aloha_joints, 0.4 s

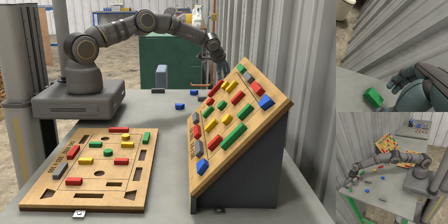R joints -36 67 -20 48 45 36 -54, 616 337 59, 11 -9 -99, 57 82 -1, 36, tips 13 15 104, 18 63 105, 4 63 105. Torso joints 592. Base. Camera 424 -1124 433, -5 94 -34, 100 5 -1
[-0.636, 1.166, -0.343, 0.838, 0.781, 0.624, -0.938, 0.45, 0.013, 0.015, 0.104, 0.018, 0.063, 0.105, 0.004, 0.063, 0.105, 0.592, 0.000, 0.000, 0.000]

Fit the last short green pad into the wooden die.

[-0.624, 1.245, -0.342, 0.728, 0.776, 0.636, -0.918, 0.44, 0.013, 0.014, 0.104, 0.018, 0.063, 0.105, 0.004, 0.063, 0.105, 0.592, 0.000, 0.000, 0.000]
